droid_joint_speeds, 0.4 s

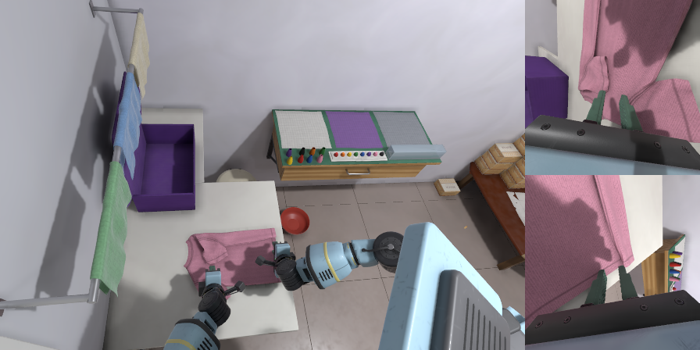R joints 82 -11 -124 65 -142 68 28, 514 56 37, 68 -13 -72, 71 -14 69, 22. L joints 41 57 -66 104 -164 40 -33, 484 302 43, 68 -13 -72, -71 15 -69, 26. Torso joints 511. Base. Camera 172 377 1139, 50 -28 -82, -31 -94 13

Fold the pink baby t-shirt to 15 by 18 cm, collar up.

[0.11, 0.12, 0.20, 0.26, 0.37, 0.03, -0.22, 0.73, 0.22, 0.12, -0.13, 0.21, 0.60, 0.39, -0.28, 0.70, 0.000, 0.000, 0.000, 0.000]
